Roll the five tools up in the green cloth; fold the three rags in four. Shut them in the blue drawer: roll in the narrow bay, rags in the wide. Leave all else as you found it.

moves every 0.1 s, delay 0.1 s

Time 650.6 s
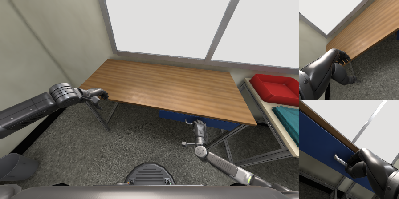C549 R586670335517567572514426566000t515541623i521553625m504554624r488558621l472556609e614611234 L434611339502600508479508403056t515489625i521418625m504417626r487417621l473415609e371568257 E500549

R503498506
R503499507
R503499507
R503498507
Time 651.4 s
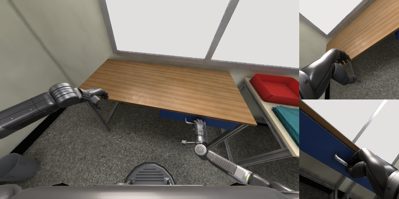C549 R587671337517568572514426566000t515541623i520550623m504551622r488557620l472557609e613611235 L434611339502600508479508403056t515489625i521418625m504417626r487417621l473415609e371568257 E500549

Rt504525489
R502495505
Ri500490495m500499499
Rl500498500
Rt503516493i500496498m500503501r499503501l499502500
R501495504t501498499i501509501m500510502r499508501l499507500
R501496503t500485501i501516501m500515502r499511501l500514500
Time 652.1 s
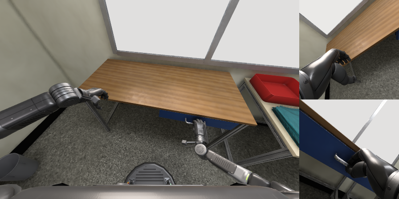C549 R587671338516568572514426566000t515542623i520550624m504551622r488558620l472557610e613611235 L434611339502600508479508403056t515489625i521418625m504417626r487417621l473415609e371568257 E500549

Rt500483501i501516501m500515502l501509500
Rt500485501l501507500
R501499500t500494501m500511503
Rt500499500m500511502
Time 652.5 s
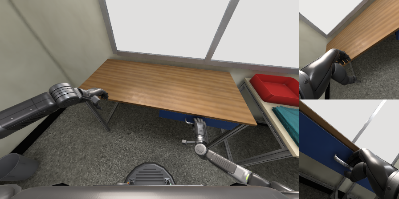C549 R587671338516567572515426566026t515524624i521567625m504562624r487569621l473569609e613611235 L434611339502600508479508403056t515489625i521418625m504417626r487417621l473415609e371568257 E500549

R501499501t500502500m500510502
Rm500510502
R501499502
Rm500509502
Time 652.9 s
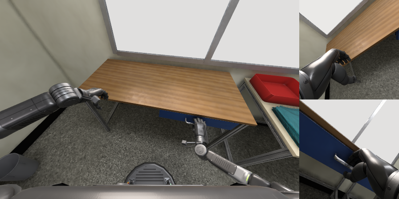C549 R587671337516567572515426565027t515525624i521568625m504567624r487569621l473570609e613611235 L434611339502600508479508403056t515489625i521418625m504417626r487417621l473415609e371568257 E500549

Rm499509502
hold
Rm499509503
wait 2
R501496501
R500494499
R500492496
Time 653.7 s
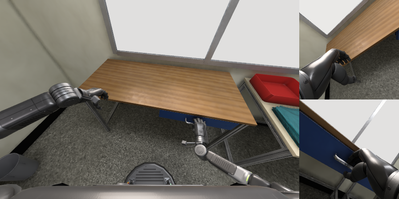C549 R587670337516567572515426565029t515525624i521568625m504570626r487569621l473570609e613611234 L434611339502600508479508403056t515489625i521418625m504417626r487417621l473415609e371568257 E500549

R499491493m500504500
R498489489m501499499
R497487486m501494498
R497487485m500493499
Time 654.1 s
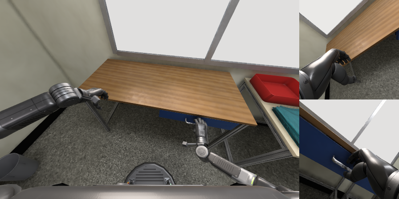C549 R586666333516567572515426565031t515525624i521568625m504575627r487569621l473570609e616608230 L434612339502600508479508403056t515489625i521418625m504417626r487417621l473415609e371568257 E500549

R499486485m500495499
R500486485499499500500
R502487486497499501500
R504487486496499501500
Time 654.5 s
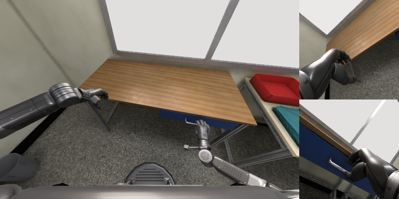C549 R585661327516568572514426566028t515525624i521568625m504569625r487569621l473570609e620604228 L434611339502600508479508403056t515489625i521418625m504417626r487417621l473415609e371568257 E500549

R506487485496499501500e517478497
R506488486496498501500
R506488486496498501500
R506487486496499500500
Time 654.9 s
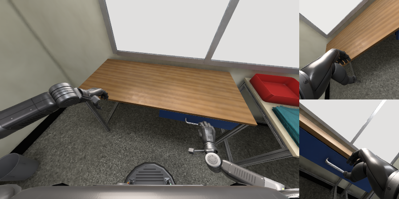C549 R587656320513572568514431571028t515525624i521568625m504568625r487569621l473570609e626595226 L434611339502600508479508403056t515489625i521418625m504417626r487417621l473415609e371568257 E500549

R506488485496499500500
R506488486496498501500
R506487486496498501500
R505487486496499501500
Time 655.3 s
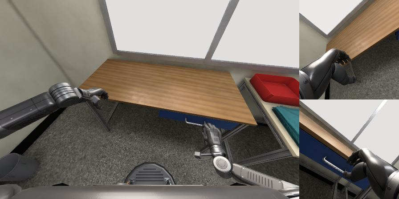C549 R590650313511576564513436575028t515525624i521568625m504568625r487569621l473570609e634582226 L434611339502600508479508403056t515489625i521418625m504417626r487417621l473415609e370568257 E500549

R505488486496499501500
R505490488497499500500
R504491491497499500500
R503493493
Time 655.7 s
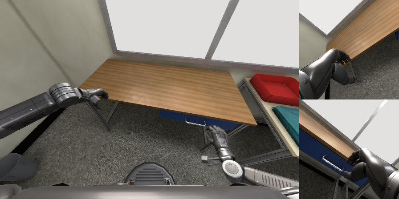C549 R592645307509580560512440579028t515525624i521568625m504568625r487569621l473570609e637572227 L434611339502600508479508403056t515489625i521418625m504417626r487417621l473415609e370568257 E500549

R503495495499500500500
hold
R500499500
hold
